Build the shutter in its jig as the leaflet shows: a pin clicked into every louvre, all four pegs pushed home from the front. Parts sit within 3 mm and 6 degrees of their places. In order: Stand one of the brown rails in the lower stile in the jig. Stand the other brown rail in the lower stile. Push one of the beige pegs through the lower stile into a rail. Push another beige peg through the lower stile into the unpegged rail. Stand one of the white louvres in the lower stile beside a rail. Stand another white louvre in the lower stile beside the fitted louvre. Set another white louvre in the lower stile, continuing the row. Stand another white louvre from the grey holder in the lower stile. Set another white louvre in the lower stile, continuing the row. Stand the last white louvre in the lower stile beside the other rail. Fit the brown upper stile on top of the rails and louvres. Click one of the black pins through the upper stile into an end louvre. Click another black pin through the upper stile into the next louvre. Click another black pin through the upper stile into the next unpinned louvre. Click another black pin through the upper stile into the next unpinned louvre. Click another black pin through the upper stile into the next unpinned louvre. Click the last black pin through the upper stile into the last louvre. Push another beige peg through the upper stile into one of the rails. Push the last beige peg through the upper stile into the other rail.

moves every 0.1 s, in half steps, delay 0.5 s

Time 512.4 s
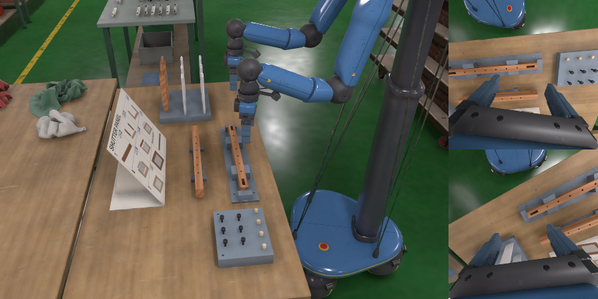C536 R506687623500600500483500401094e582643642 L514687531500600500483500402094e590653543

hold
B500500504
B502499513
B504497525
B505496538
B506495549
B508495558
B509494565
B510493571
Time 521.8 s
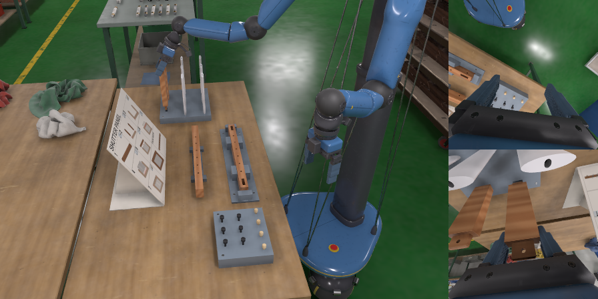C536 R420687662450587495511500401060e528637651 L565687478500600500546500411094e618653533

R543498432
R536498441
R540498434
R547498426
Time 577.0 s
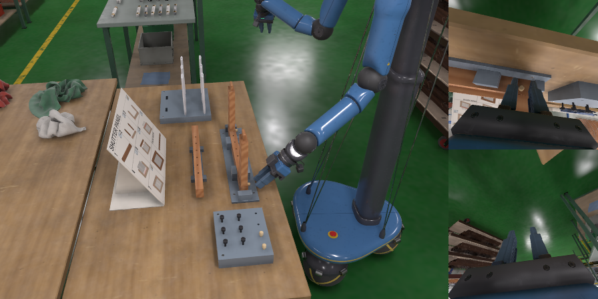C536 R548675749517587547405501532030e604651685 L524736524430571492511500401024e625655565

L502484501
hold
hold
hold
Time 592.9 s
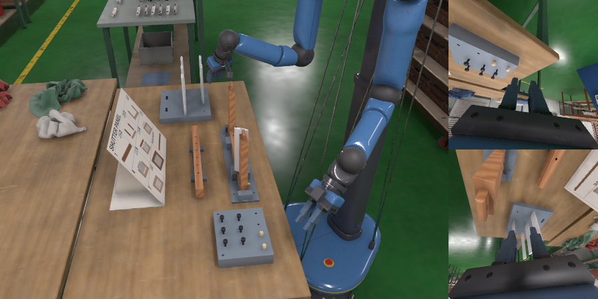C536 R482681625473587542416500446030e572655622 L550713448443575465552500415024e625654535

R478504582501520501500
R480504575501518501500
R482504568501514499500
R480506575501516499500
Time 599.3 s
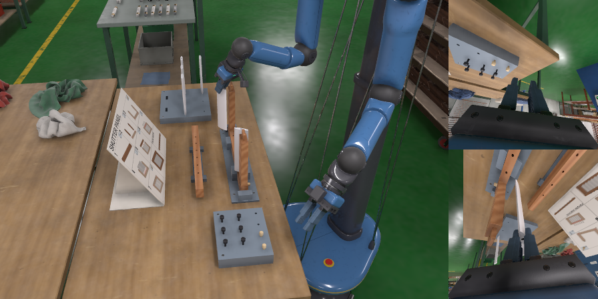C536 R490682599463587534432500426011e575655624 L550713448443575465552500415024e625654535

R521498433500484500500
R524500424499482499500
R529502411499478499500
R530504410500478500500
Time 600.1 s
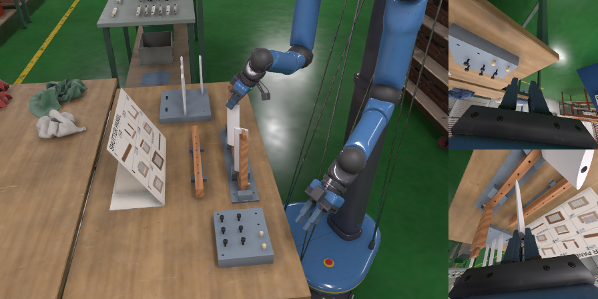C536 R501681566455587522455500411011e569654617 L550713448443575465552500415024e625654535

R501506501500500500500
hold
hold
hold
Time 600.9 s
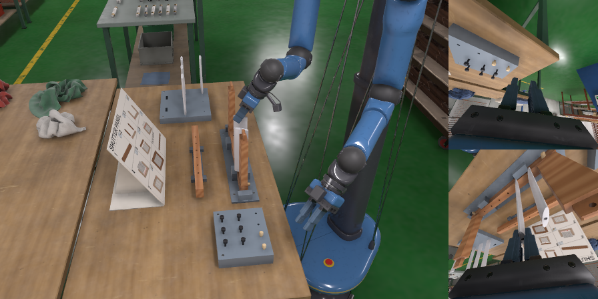C536 R506685551453587517467500406011e567654611 L550713448443575465552500415024e625654535

R500504500
R499508499499500501500
R497510500500500503500
R499510501
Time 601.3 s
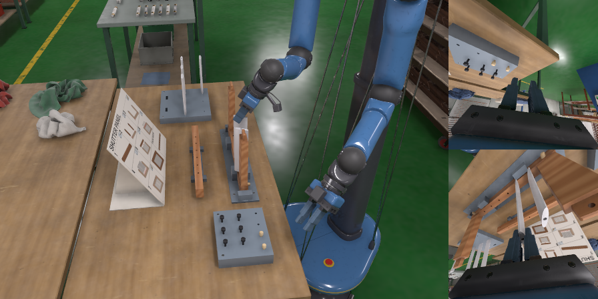C536 R506685550453587517467500406011e567654611 L550713448443575465552500415024e625654535

R501510501
R501510501
R500512500
R500512500
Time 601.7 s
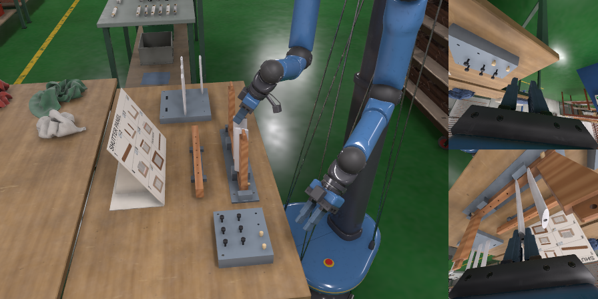C536 R506686550453587516467499406011e567654611 L550713448443575465552500415024e625654535

R500510500
R500508500
R500504500
hold
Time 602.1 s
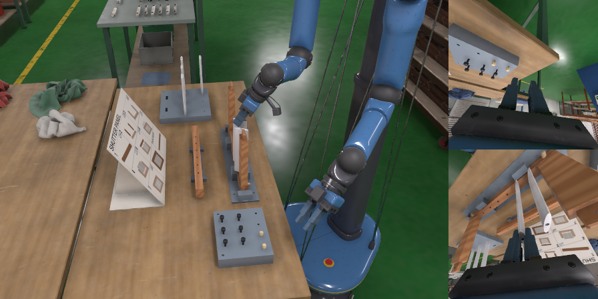C536 R506689551452586517467499406011e568654611 L550713448443575465552500415024e625654535

hold
R500502500500500500511
hold
hold
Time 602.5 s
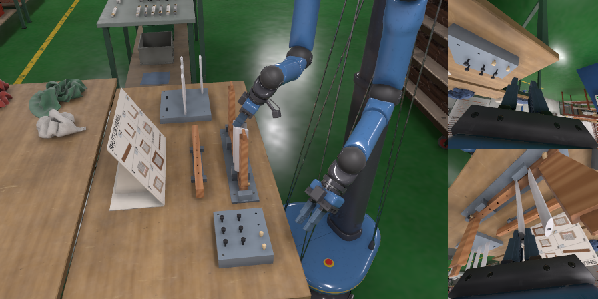C536 R505691550452586517467500406011e568654612 L550713448443575465552500415024e625654535

hold
hold
hold
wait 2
R500486500
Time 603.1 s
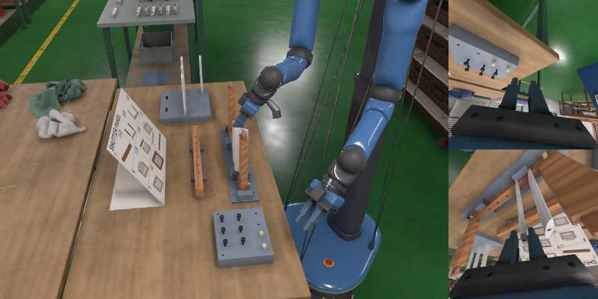C536 R505691550452586517467500406022e568654612 L550713448443575465552500415024e625654535

R501470501500500500508
R498450507
R494440517500504500500
R482456551500510500500
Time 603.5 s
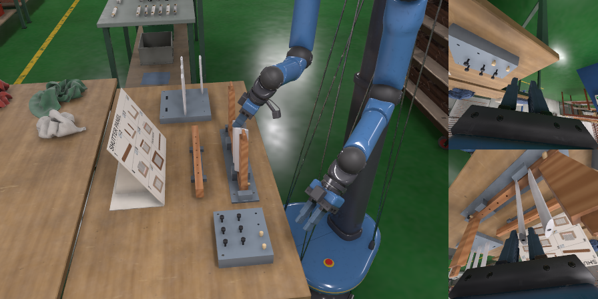C536 R505691550452586517467500406022e568654612 L550713448443575465552500415024e625654535

R471482583500518500500
R468498600500522500500
R467500601500520500500
R473500587501518501500
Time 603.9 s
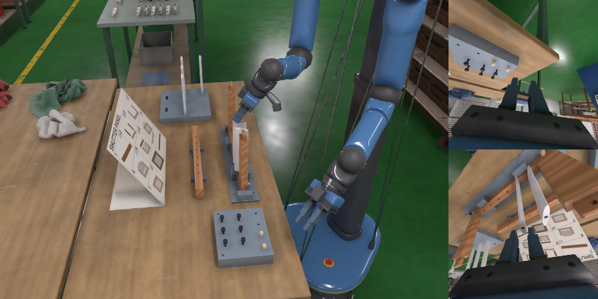C536 R505683552452586516466499406026e567654611 L550713448443575465552500415024e625654535

R477502572501516501500
R477502572501516501500
R476500579500516500500
R476502582500516500500
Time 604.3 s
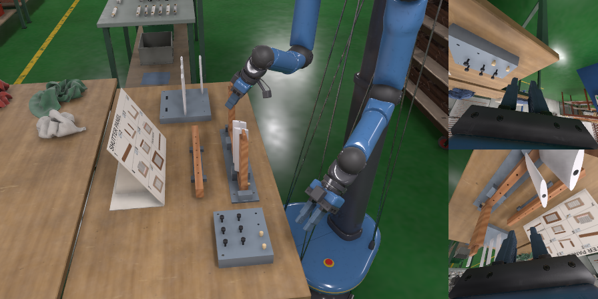C536 R499679569455587522454499411030e569654617 L550713448443575465552500414024e625654535

R477502580501516501500
R479500576503516500500
R480500572501516499500
R477502577500516500500
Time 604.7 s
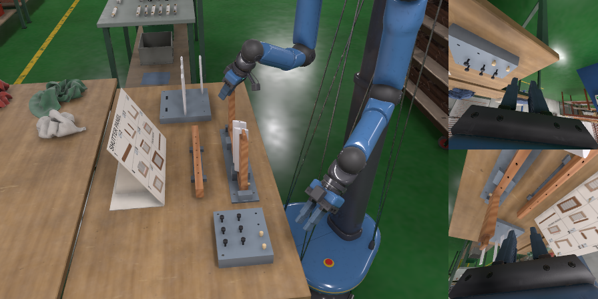C536 R494679587458586528443499418030e573655622 L550713448443575465552500415024e625654535

R476502584501518501500
R480500577501516501500
R483500569501514501500
R480502577501516501500
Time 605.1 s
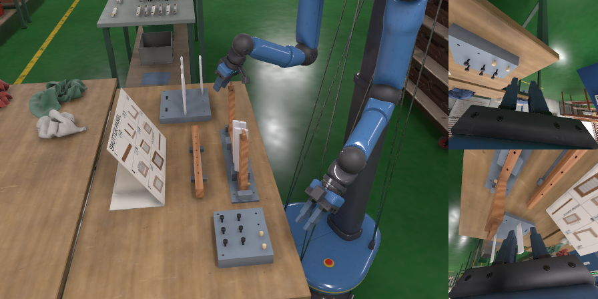C536 R489679604462587533434499425030e576655624 L550713448443575465552500414024e625654535

R477502586500518500500
R479502579500516500500
R482502570503514500500
R481502573503514500500
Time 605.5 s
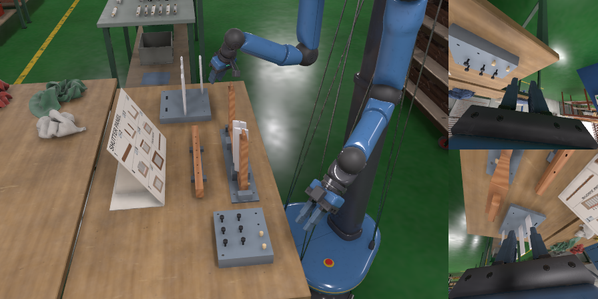C536 R484680621466587537425499434030e576655624 L550713448443575465552500414024e625654535

R480502583500518500500
R481502582500518500500
R483504575500516500500
R481504573500514500500
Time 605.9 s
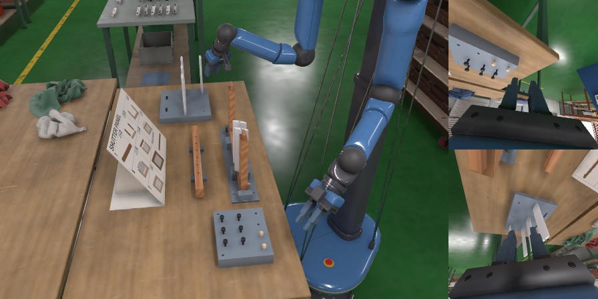C536 R480681639471587540418499443030e573655622 L550713448443575465552500414024e625654535

R481502576501514501500
R483504580503516500500
R483504583501518499500
R484504576500516500500
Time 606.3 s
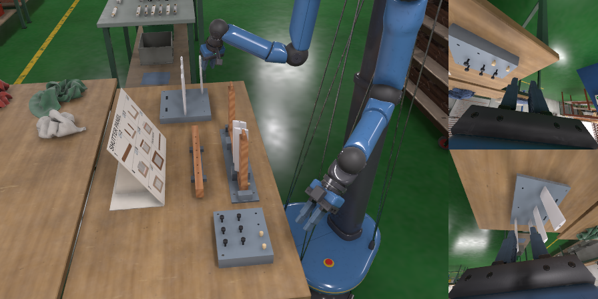C536 R476681656477587544411499454030e566654623 L550713448443575465552500414024e625654535

R486504569500514500500
R483506577500516500500
R480506592501520501500
R482508594500520500500
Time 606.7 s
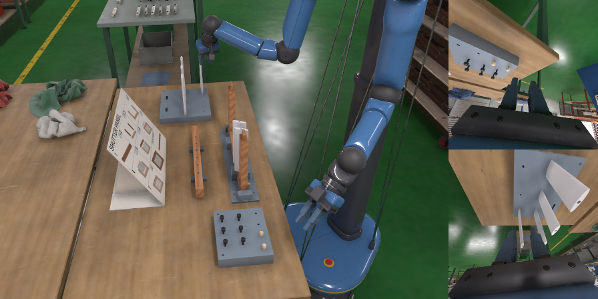C536 R472682674482587547406500465030e558653626 L550713448443575465552500414024e625654535

R483508586500518500500
R487504562500512500500
R494502537500506500500
R497500517501504501500
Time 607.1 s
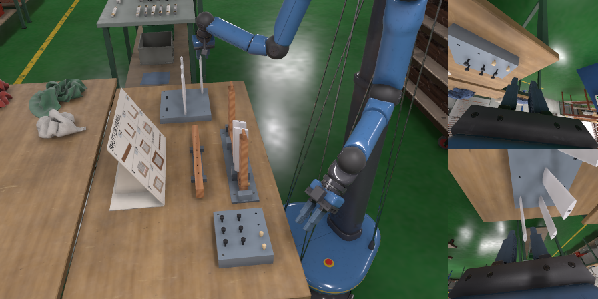C536 R468684691489587548403500477030e548651632 L550713448443575465552500414024e625654535

hold
hold
hold
hold
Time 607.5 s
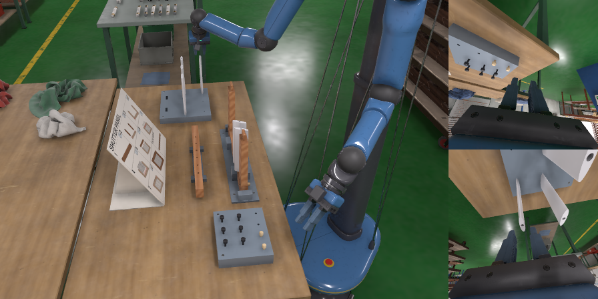C536 R465685708495587549401500489030e538646641 L550713448443575465552500414024e625654535

hold
hold
R500508500
R500520500501500499500
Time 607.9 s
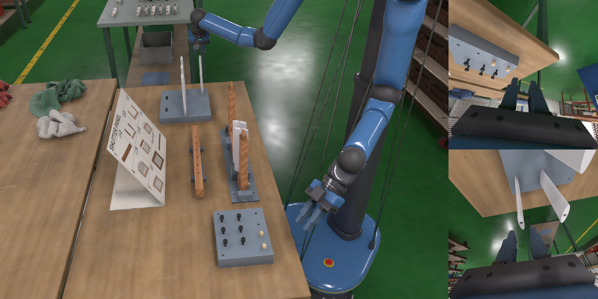C536 R464685709495587549401500490030e537645642 L550713448443575465552500415024e625654535

R501532501
R501538501
R503534500
R500524500
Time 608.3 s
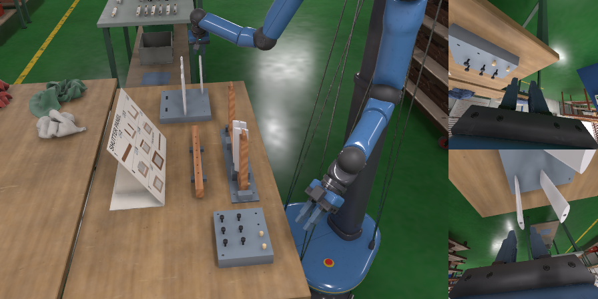C536 R464686709494587550401499490030e537645642 L550713448443575465552500415024e625654535

hold
hold
R501500499499500499470
hold
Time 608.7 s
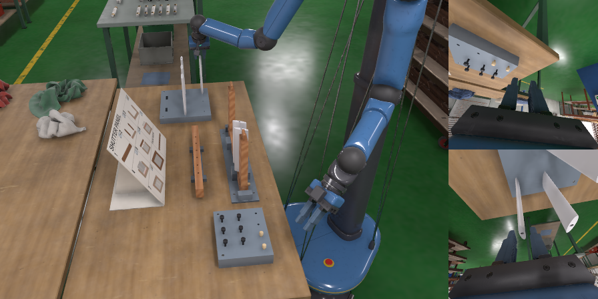C536 R464693709495586550401500490030e537645642 L550713448443575465552500415024e625654535

R500500500500500500500
hold
hold
hold
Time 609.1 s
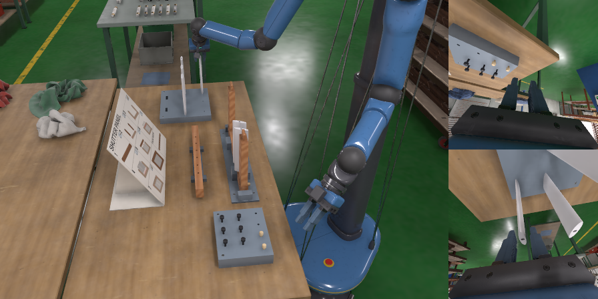C536 R464695709495586550401500490030e537645642 L550713448443575465552500415024e625654535

hold
hold
R500486500
R501470499
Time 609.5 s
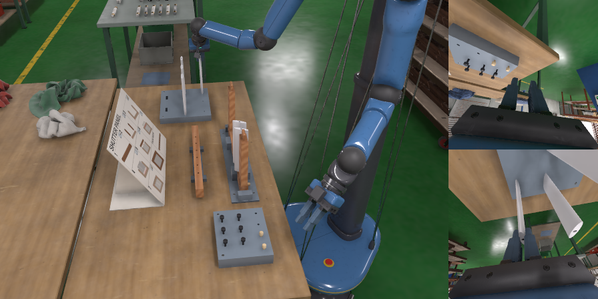C536 R464695709495587550401501490012e537645642 L550713448443575465552500415024e625654535

R502452490500498500500
R505444476500496500500
R512458444500488500500
R519482413500480500500
R520494400500478500500
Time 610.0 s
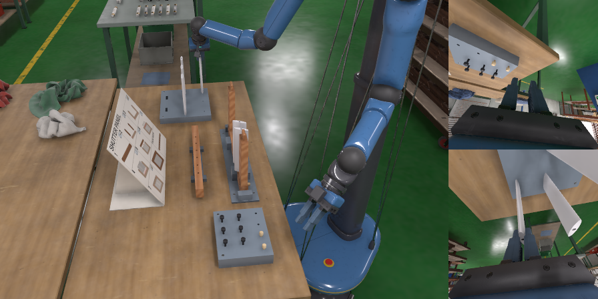C536 R464693709495587550401501490011e537645642 L550713448443575465552500415024e625654535

R519496404500480500500
R514498420500482500500
R514500431500484500500
R514500425499484501500
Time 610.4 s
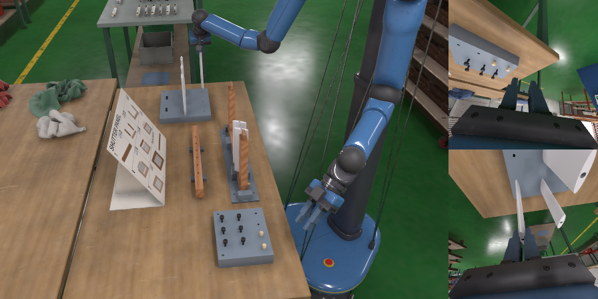C536 R466684700492587549401500483011e540647639 L550713448443575465552500415024e625654535

R517498414499482501500
R517496420500482500500
R516496430500484500500
R517498425499484499500
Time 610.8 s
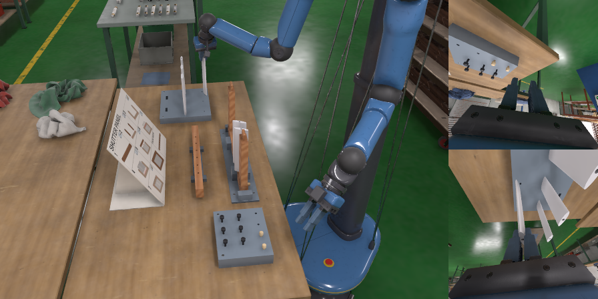C536 R470683681484586548405500468011e552652630 L550713448443575465552500415024e625654535

R517498417500482500500
R517498423500482500500
R516498430499484499500
R517496425497484500500
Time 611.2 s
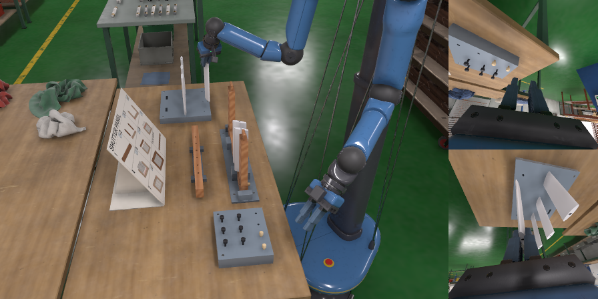C536 R474682663477586545410499456011e561654625 L550713448443575465552500415024e625654535

R519496418499482501500
R520498420500482500500
R519498427500484500500
R519498427500484500500
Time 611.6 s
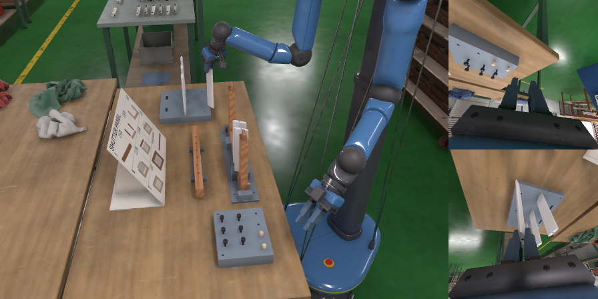C536 R477682646472586542417500445011e569655622 L550713448443575465552500415024e625654535

R520498423499482499500
R521498421499482499500
R523500423500484500500
R523500426500484500500
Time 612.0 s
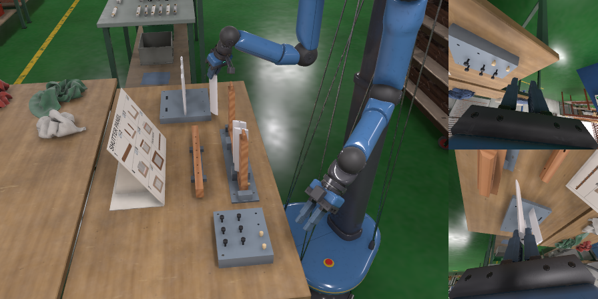C536 R481681629466586538424500434011e575655623 L550713448443575465552500415024e625654535

R524500427499484499500
R526502423497482500500
R526502420499482499500
R526502426500484500500
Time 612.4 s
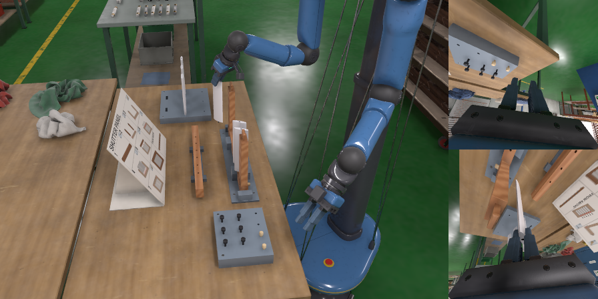C536 R486680612462586533434500425011e577654624 L550713448443575465552500415024e625654535

R524502430500484500500
R530504419499482499500
R536506407499478499500
R539506407499478499500
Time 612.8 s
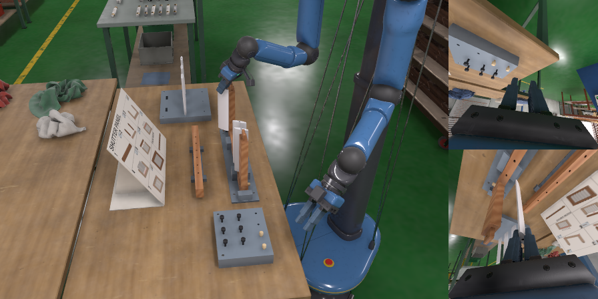C536 R492681595458586528444499417011e577654625 L550713448443575465552500415024e625654535

R534508417499482499500
R522516448499488499500
R509520478
R503514494
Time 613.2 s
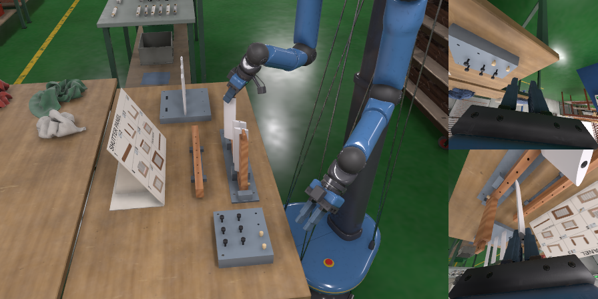C536 R498681577455586522456500410011e574655624 L550713448443575465552500415024e625654535

R500504500500500500500
hold
R500500500
hold
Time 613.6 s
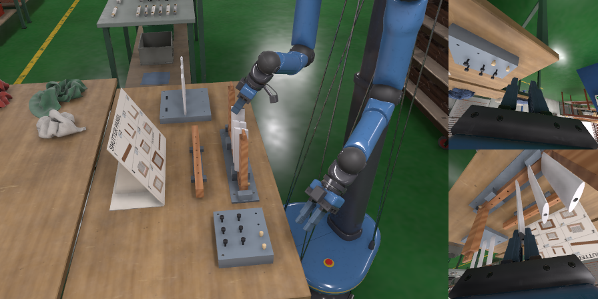C536 R504684563453587517466500406011e571655620 L550713448443575465552500415024e625654535

hold
hold
hold
R499502501
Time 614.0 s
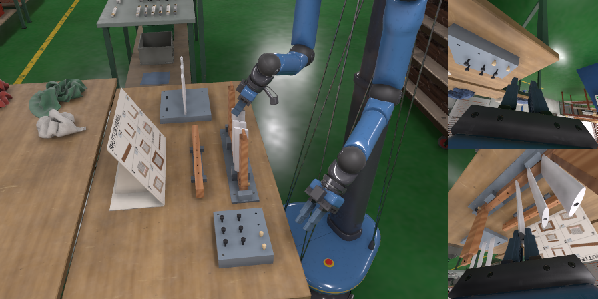C536 R504685563453587516466500406011e571654620 L550713448443575465552500415024e625654535

R499506501
R500510500
R500510500
R500510500
R500510500
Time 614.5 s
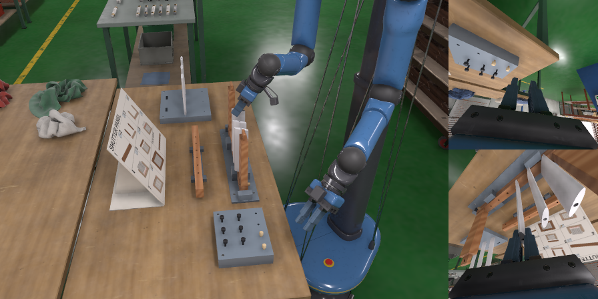C536 R504685562453587517466500406011e571655620 L550713448443575465552500415024e625654535

R500510500
R500510500
R500510500
R500508500
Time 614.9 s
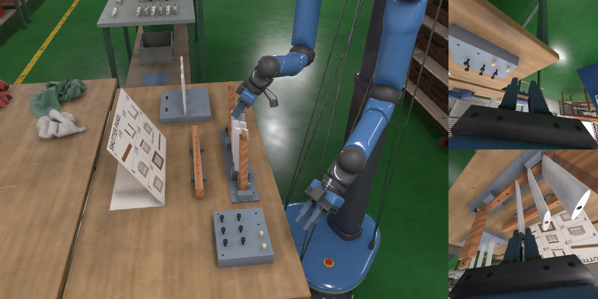C536 R504688563453587517466500406011e571655620 L550713448443575465552500415024e625654535

R500506500
hold
hold
hold
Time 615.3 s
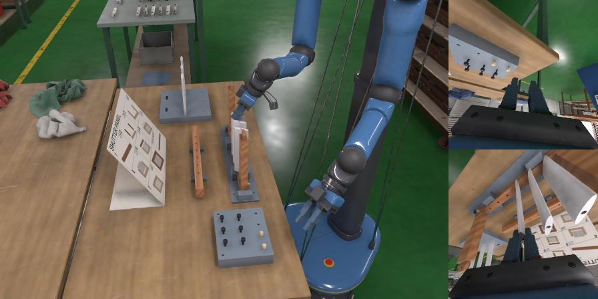C536 R504690563453587517466500406011e572655620 L550713448443575465552500415024e625654535

R500500500
hold
hold
hold
hold
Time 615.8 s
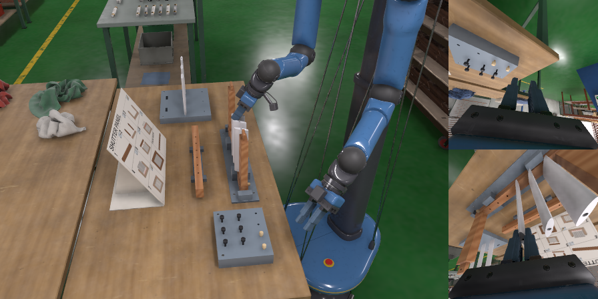C536 R504691563453586517466500406011e572655621 L550713448443575465552500415024e625654535

hold
hold
hold
R500500500500500500511
hold
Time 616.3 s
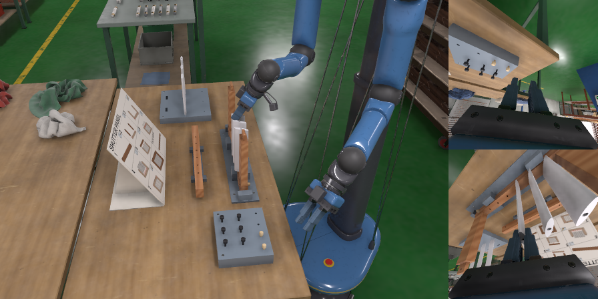C536 R504691563453586517466500406011e572655621 L550713448443575465552500415024e625654535

hold
hold
hold
hold
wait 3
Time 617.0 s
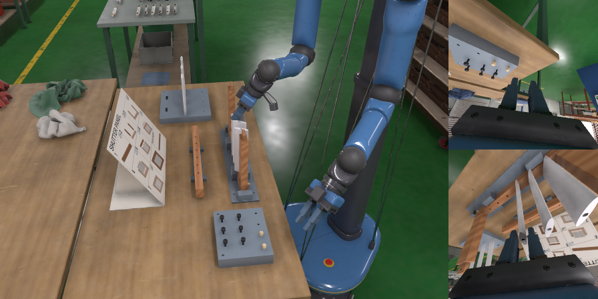C536 R504691563453586517466500406022e572655621 L550713448443575465552500415024e625654535

hold
R500488500
R499474501500500500508
R497454506
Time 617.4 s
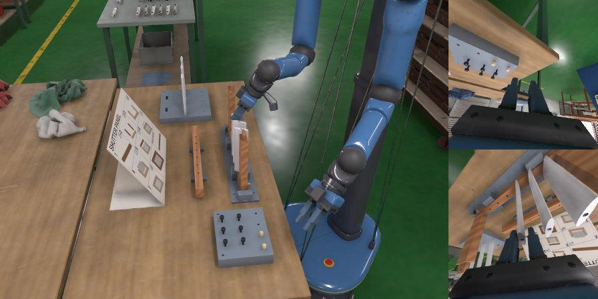C536 R504691563453586517466500406022e572655621 L550713448443575465552500415024e625654535

R491442514500504500500
R476460542499514499500
R459484570499524499500
R455498577499526499500
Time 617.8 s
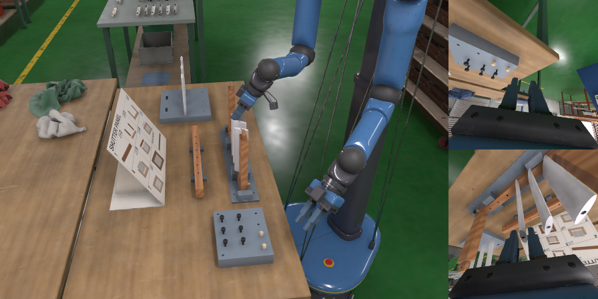C536 R504689563453586517467500406022e572655620 L550713448443575465552500415024e625654535

R457502571499524499500
R460504566500522500500
R463502560500520500500
R465502556500520500500
